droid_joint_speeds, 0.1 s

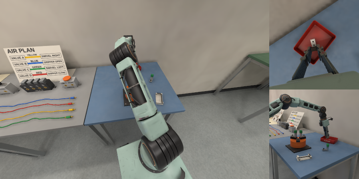R joints -10 57 -40 55 32 60 6, 747 -121 884, 26 -14 -95, -46 -89 0, 23. Torso joints 255. Base. Camera -5 109 1390, 64 -22 -74, -33 -94 0

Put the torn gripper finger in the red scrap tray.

[-0.01, 0.01, 0.00, 0.02, 0.00, -0.03, 0.00, 0.72, 0.001, 0.000, 0.000, 0.00]
